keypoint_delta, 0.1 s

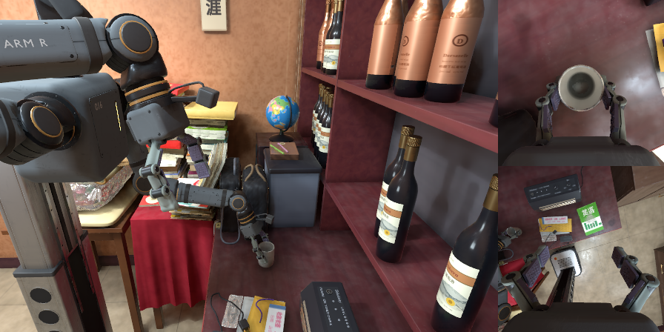R -93 215 407, 32 94 -11, -28 -1 -96, 106. L 65 715 862, 46 86 -20, -40 0 -92, 60. Camera 764, 0 39 92, 100 0 0

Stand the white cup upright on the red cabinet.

R500500500500500500500500500 L501500500488501478508502522
